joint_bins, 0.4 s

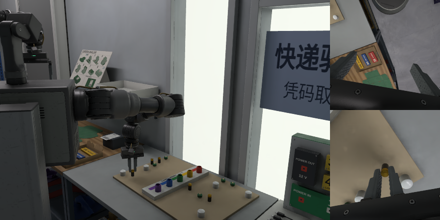R joints 72 63 -97 116 -72 -17 135, 389 -401 68, 0 0 -100, -10 99 0, 15. L joints 159 -5 -137 93 -28 66 -164, 457 28 540, 0 0 -100, 0 100 0, 110. Torso joints 809. Base. Camera -973 -303 737, 95 -19 -25, -19 -98 0

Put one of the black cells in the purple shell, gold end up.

123 174 130 165 129 124 117 25 128 128 127 128 128 128 127 255 128 128 128 128
